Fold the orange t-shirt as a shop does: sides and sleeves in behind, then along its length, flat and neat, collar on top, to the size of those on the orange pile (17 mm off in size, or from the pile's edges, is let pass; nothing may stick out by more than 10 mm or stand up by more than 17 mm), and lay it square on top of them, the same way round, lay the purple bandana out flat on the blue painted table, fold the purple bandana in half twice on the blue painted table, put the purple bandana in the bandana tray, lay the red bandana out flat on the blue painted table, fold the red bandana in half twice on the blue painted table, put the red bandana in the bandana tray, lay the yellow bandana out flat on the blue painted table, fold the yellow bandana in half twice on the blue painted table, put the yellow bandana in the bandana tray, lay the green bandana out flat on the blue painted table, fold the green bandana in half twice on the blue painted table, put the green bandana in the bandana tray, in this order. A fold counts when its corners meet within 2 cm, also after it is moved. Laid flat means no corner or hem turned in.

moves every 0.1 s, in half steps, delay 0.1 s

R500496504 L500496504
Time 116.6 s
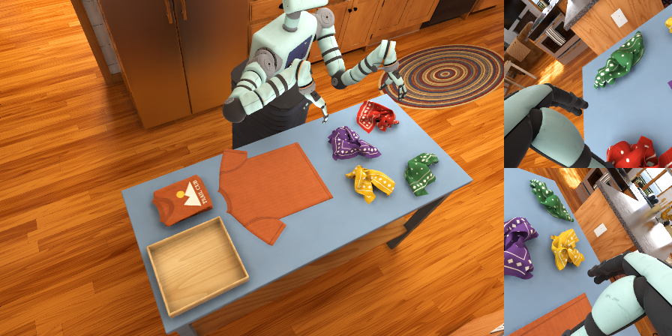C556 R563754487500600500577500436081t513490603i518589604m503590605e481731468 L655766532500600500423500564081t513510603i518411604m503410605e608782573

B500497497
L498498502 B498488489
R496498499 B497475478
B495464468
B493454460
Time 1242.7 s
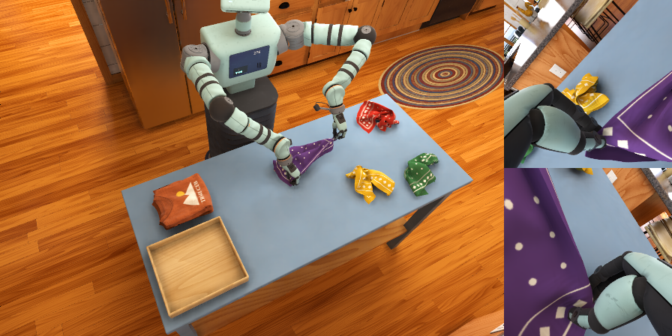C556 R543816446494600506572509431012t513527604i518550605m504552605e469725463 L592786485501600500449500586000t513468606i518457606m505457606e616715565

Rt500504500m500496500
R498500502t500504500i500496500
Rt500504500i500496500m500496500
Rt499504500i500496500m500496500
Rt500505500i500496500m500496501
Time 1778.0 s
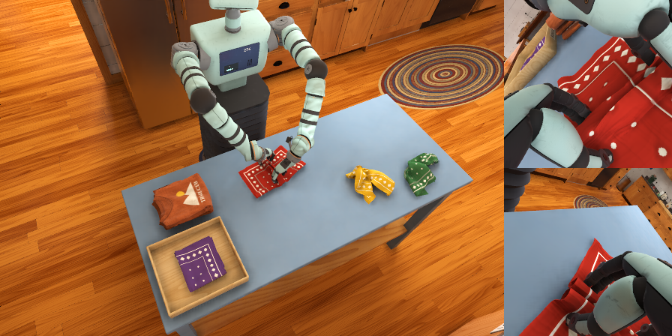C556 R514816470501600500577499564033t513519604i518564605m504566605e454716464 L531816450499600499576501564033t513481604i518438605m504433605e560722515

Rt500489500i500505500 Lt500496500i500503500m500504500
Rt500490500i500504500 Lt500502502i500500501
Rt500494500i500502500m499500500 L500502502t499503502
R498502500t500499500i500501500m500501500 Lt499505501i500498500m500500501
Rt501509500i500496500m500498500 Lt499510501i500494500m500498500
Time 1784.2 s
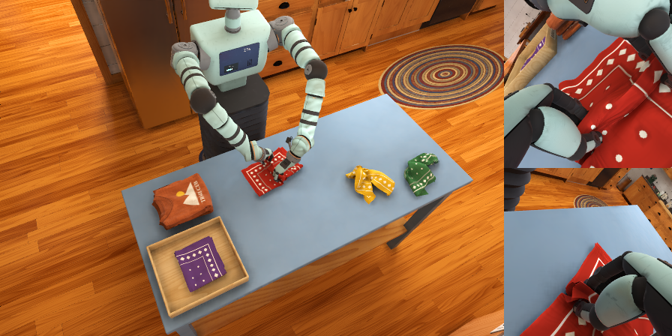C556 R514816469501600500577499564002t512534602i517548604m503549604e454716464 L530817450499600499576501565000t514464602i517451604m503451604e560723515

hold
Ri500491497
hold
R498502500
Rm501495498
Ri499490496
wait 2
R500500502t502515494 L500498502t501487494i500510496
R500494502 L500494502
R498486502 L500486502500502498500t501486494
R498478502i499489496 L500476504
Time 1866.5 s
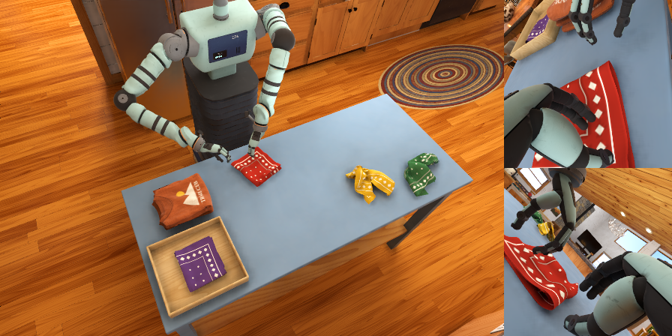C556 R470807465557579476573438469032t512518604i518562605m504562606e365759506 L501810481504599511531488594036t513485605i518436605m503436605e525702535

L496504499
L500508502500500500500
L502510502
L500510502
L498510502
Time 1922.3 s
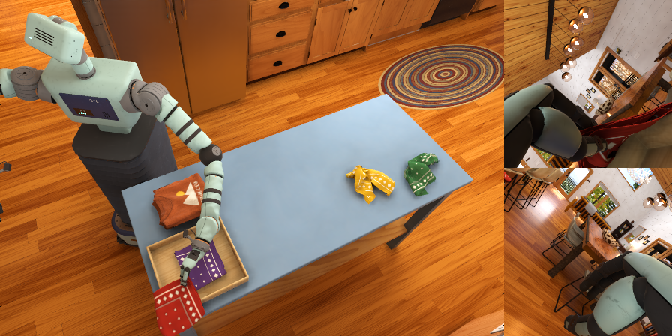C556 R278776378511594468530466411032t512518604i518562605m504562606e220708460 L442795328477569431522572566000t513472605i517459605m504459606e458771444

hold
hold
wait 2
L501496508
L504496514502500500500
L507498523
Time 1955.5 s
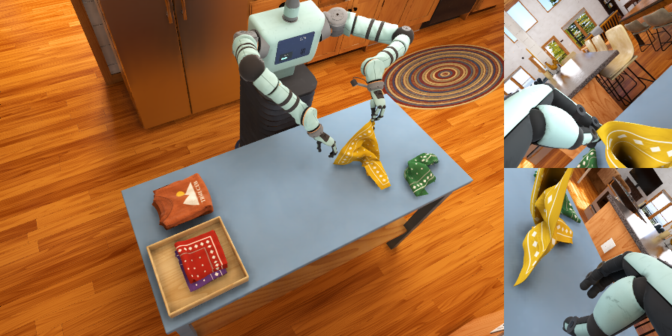C556 R577784461508600495587491452035t512516604i518564605m503564606e496697486 L623754484499594465467533589000t512460604i520459605m504463604e663723577

L507440525
L507438525496502497500
L507440525496502497500e503462526
L507440525496500497500e503464526
L507442525498500496500
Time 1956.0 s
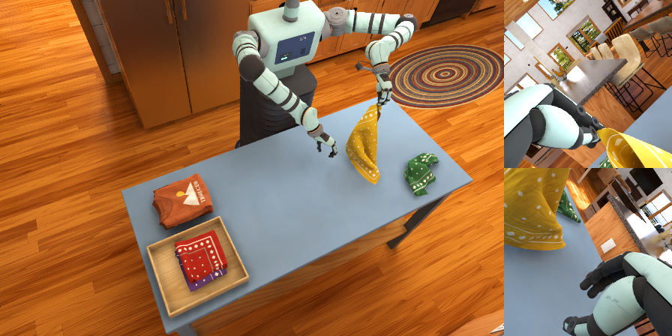C556 R577784461508600495587491452035t512516604i518564605m503564606e496697486 L626738490502592461469537587000t512460604i520459605m504463604e665714585

L507446523498502496500
L505448522
L504452520498500498500
L504458518496500499500
L504464516
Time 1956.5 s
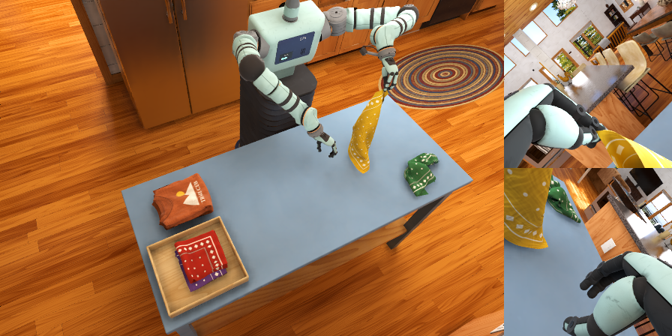C556 R577784461508600495587491452035t512516604i518564605m503564606e496697486 L628725496504591459471540587000t512460604i520459605m504462604e665707592

L504470514498500498500
L501480510
L499486506
hold
hold
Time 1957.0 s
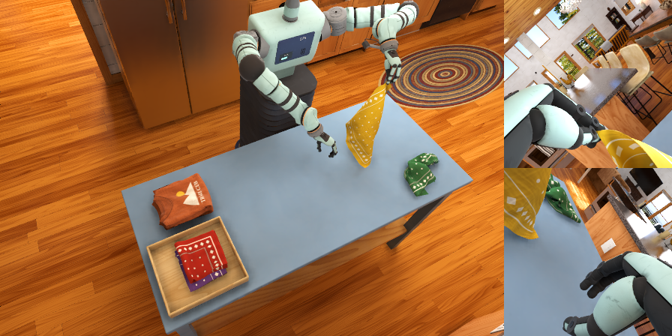C556 R577784461508600495587491452035t512516604i518564605m503564606e496697486 L629719498505590457471542586000t512460604i520459605m504462604e665705595

hold
hold
hold
L496496500
hold
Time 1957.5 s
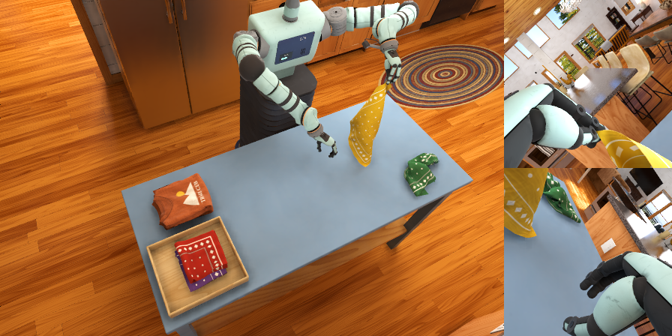C556 R577784461508600495587491452035t512516604i518564605m503564606e496697486 L629719498504590458471542586000t512460604i520459605m504462604e665705595

hold
hold
hold
hold
hold
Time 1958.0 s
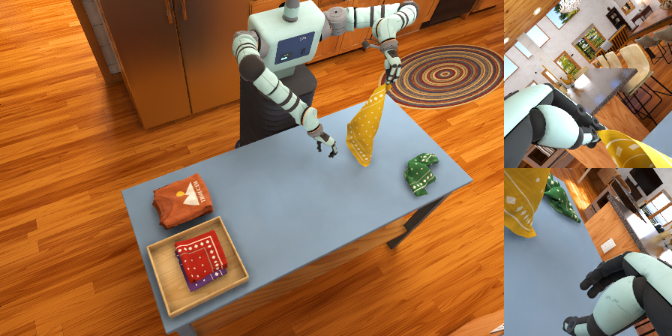C556 R577784461508600495587491452035t512516604i518564605m503564606e496697486 L629719498504590458471542586000t512460604i520459605m504462604e665705595

hold
hold
hold
hold
hold
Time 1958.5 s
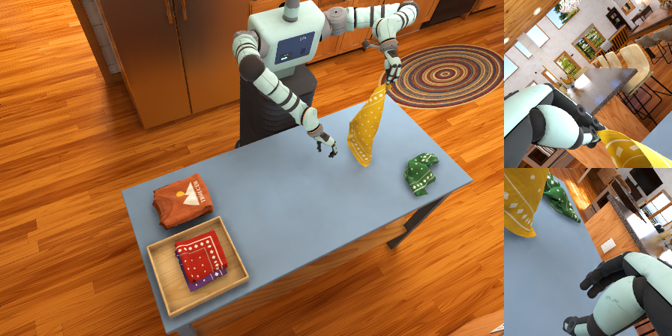C556 R577784461508600495587491452035t512516604i518564605m503564606e496697486 L629719498504590458471542586000t512460604i520459605m504462604e665705595

hold
hold
hold
hold
hold
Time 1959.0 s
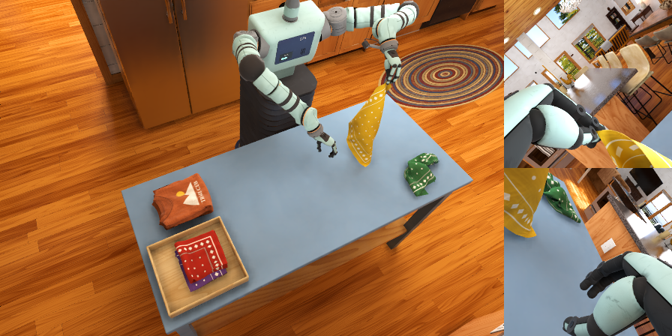C556 R577784461508600495587491452035t512516604i518564605m503564606e496697486 L629719498504590458471542586000t512460604i520459605m504462604e665705595

hold
hold
hold
R498496502500498500500
R499498506
R499498512500496498500
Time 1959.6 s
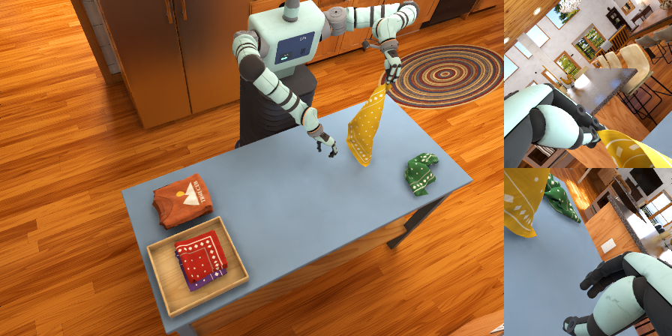C556 R577784461508600496587491452035t512516604i518564605m503564606e496696486 L629719498504590458471542586000t512460604i520459605m504462604e665705595

R500498520500494496500
R501500526500492496500
R502500534499488494500
R503500540497486492500
R504502546497486492500
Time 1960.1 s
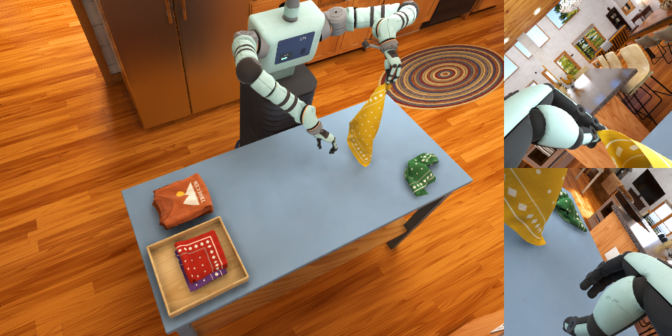C556 R578784467511599496590488459035t512516604i518564605m503564606e492700485 L629719498504590458471542586000t512460604i520459605m504462604e665705595

R506502548499484490500
R506502550499482490500
R506500550497482490500
R506500550497484490500
R504502550499484490500
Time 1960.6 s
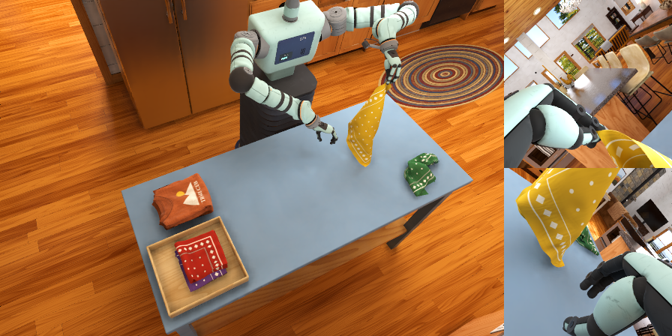C556 R580785480520598495594479473035t512516604i518564605m503564606e487708482 L629719498504590458471542586000t512460604i520459605m504462604e665705595

R504502546499484490500
R505500542499486492500
R504500536499488494500
R504500530499488494500
R501500522500492496500
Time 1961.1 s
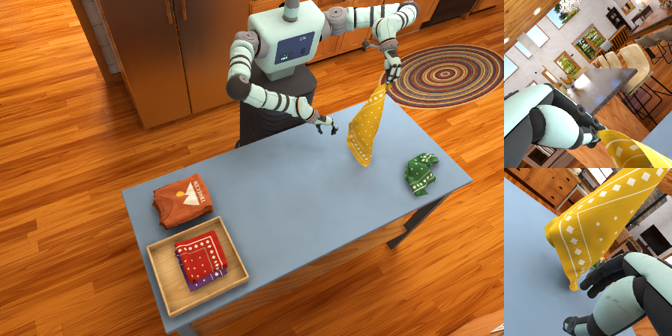C556 R582786492528596497595472487035t512516604i518564605m503564606e484716481 L629719498504590458471542586000t512460604i520459605m504462604e665705595

R500498514500496498500
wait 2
R498498502
hold
Rt500497500i500502500m500502500
R496496502500502498500e500496500 L498496502500498498500
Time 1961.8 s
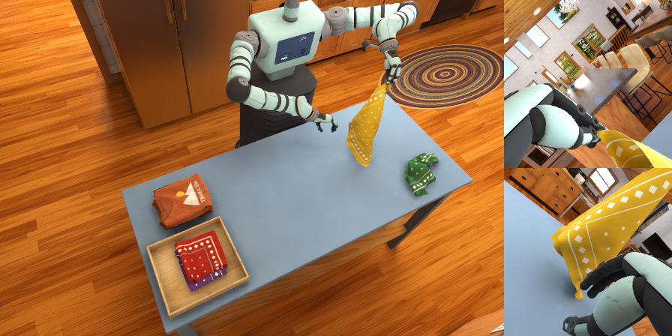C556 R583786495530595498595470491035t512516604i518564605m503564606e484718481 L629719498504590458471542586000t512460604i520459605m504462604e665705595

R494494501502504498500e496498500 L498496502500496500500
R492492501504506498500 L496494500502492500500
R490492501506510497500 L496490499502490500500
R486492502510514497500 L494490499502486500500
R484488502512518497500 L496490499504482501500
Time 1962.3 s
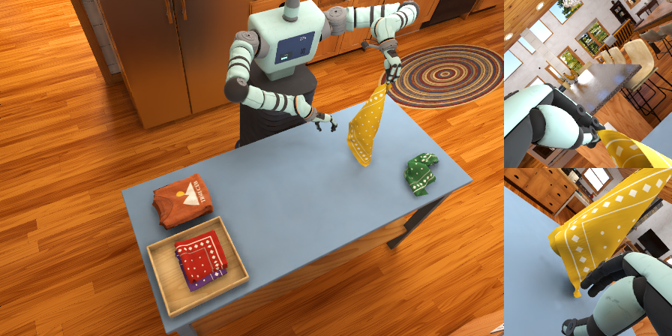C556 R581785495532595499594468485040t512513604i518566605m503565606e482719481 L629718498507591459467541585000t512460604i520459605m504463604e664703592

R482486502512520497500 L496488497504480501500
R480486504511522495500 L496486497504478500500
R478486503513524494500 L494486497506476499500
R478484503515526494500 L493486495506474501500
R478484503515526494500 L493486495506472501500
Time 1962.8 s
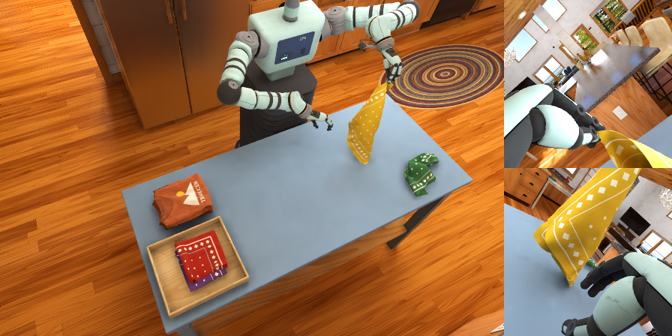C556 R577782495536593503587468463040t512513604i518566605m503565606e475722482 L628716496514593465450537578000t512460604i520459605m504463604e660698585

R480484502515528494500 L495486495506472501500
R480482502517530494500 L495486495506472501500
R480484502517530494500e486504504 L495488495506472501500
R482484504517528494500 L495488495506472501500
R484484504517528494500 L495488495506472501500
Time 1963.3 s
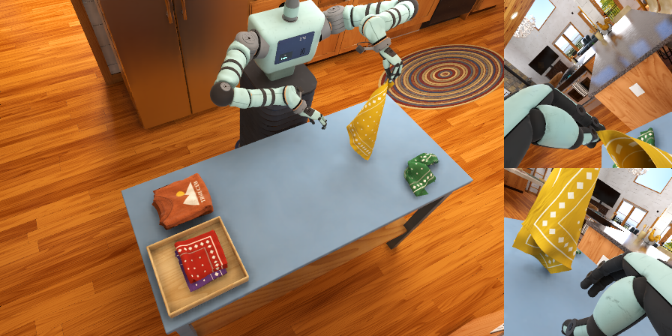C556 R571778495543590507571471436040t512513604i518566605m503565606e469725483 L627713495520595475430531564000t512460604i520459605m504463604e652689576

R486486502515528494500 L493490495506472501500
R490486503515528494500 L493492495504474501500
R492486503515528494500 L495492495504478501500
R494488503513526494500 L496494497504478501500
R499490504511524489500 L496496497502478502500
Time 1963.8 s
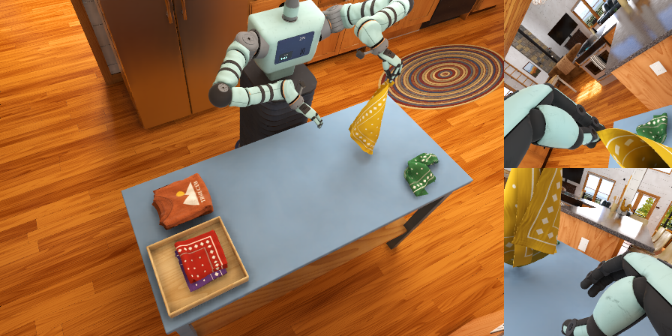C556 R568775496550586509549480415040t512513604i518566605m503565606e468727483 L626712493523596486416527547000t512460604i520459605m504463604e642681569

R502490504506524485500 L496496497500480504500
R506490503504524481500 L494496497500478504500
R508490503503526479500e518558502 L493498495500478504500
R512490502505528479500e523582507 L493498493501478506500e460482483
R517492504505530479500e528598515 L491496493499476506500e456480483
